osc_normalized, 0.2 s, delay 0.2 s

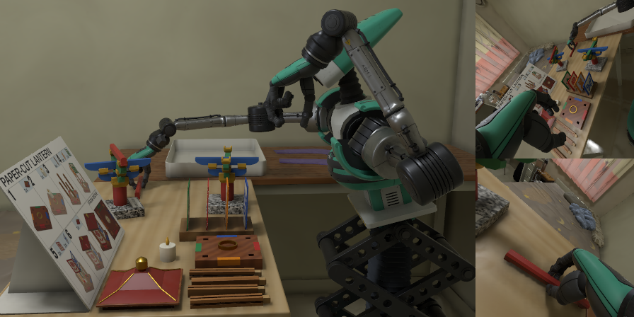R 766 -259 20, 1 -1 -100, 99 13 1, 11, tips 15 32 125, 24 57 126, 7 58 125, -9 38 59, -21 39 53. L 300 372 335, 0 0 -100, -86 50 0, 40, tips 15 -19 125, 24 -74 125, 6 -74 125, -10 -40 66, -21 -39 60. Base. Camera 392 1473 498, 2 -98 -22, -100 -2 0

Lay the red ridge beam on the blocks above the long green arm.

[-0.080, 0.046, 0.178, 0.000, 0.000, -0.014, 1.00, 0.000, 0.000, 0.000, 0.000, 0.000, 0.000, 0.000, 0.000, 0.000, 0.000, 0.000, 0.000, 0.000, 0.000, 0.000, 0.000, 0.000, 0.000, 0.000, 0.000, 0.000, 0.17, 0.000, 0.000, 0.000, 0.000, 0.000, 0.000, 0.000, 0.000, 0.000, 0.000, 0.000, 0.000, 0.000, 0.000, 0.000, 0.000, 0.000, 0.000]
